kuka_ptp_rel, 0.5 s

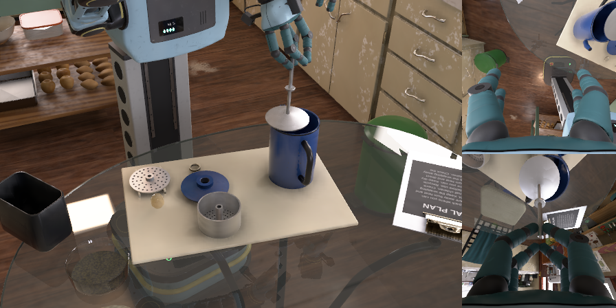R joints 125 15 -99 88 -79 73 143, 516 42 1094, 44 18 -88, -37 93 0, 4, tips 19 -8 131, 19 12 131, -19 7 130, -19 -6 130. L joints 152 59 -121 103 -56 107 -49, 393 292 1133, 0 0 -100, 0 -100 0, 112, tips 19 66 131, 19 -66 131, -19 -66 131, -19 66 131. Torso joints 625. Camera 1269 -639 1614, -66 45 -60, 57 82 0

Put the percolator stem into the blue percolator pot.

R: PTP_REL {A1 -0.89, A2 -2.57, A3 -0.41, A4 -1.15, A5 -0.83, A6 -0.92, A7 1.46}
R: GRIP(0.0)
L: PTP_REL {A1 0.00, A2 -0.07, A3 0.02, A4 0.01, A5 0.04, A6 -0.02, A7 0.06}
